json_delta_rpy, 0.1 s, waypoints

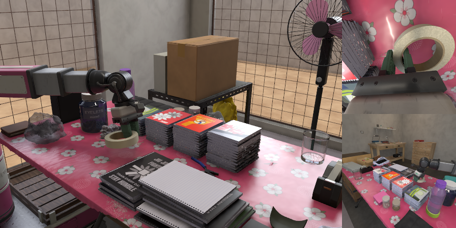R 263 -678 62, 0 -26 -97, -100 0 0, 22. Camera -403 -1467 512, 70 63 -35, 67 -74 0

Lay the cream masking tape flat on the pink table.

{"arm": {"position": {"x": 4.4, "y": 16.9, "z": -3.0}, "rotation": {"roll": 5.2, "pitch": -0.3, "yaw": 0.0}, "grip": 0.00}}
